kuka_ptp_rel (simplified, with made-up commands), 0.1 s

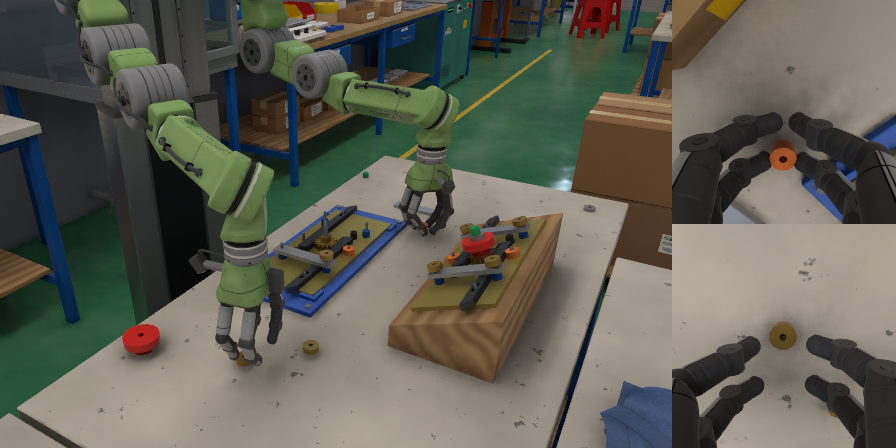R joints 5 48 16 22 147 105 22, 677 -250 41, 0 0 -100, -50 87 0, 35, tips 18 -25 147, 18 25 147, -18 25 146, -18 -25 147. L joints 8 2 65 26 37 -113 96, 560 261 23, 0 0 -100, -39 -92 0, 4, tips 19 11 145, 18 -9 144, -18 -17 146, -18 16 146. Torso joints 713. Base. Camera 1292 -614 598, -68 58 -45, 65 76 0

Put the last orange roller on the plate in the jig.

R: PTP_REL {A1 0.01, A2 0.32, A3 -0.80, A4 -0.06, A5 0.36, A6 -0.75, A7 0.34}
R: GRIP(35.0)
L: PTP_REL {A1 -1.33, A2 -3.06, A3 2.02, A4 2.82, A5 1.53, A6 -2.62, A7 -3.84}
L: GRIP(3.7)
L: SET_thumb({thumb_x 0.0, thumb_y -3.6, thumb_z -1.6})
L: SET_index({index_x 0.0, index_y 5.8, index_z -2.1})
L: SET_middle({middle_x 0.0, middle_y 6.1, middle_z -1.5})
L: SET_ring({ring_x 0.0, ring_y -6.1, ring_z -1.5})
SET_torso({t1 3.7})
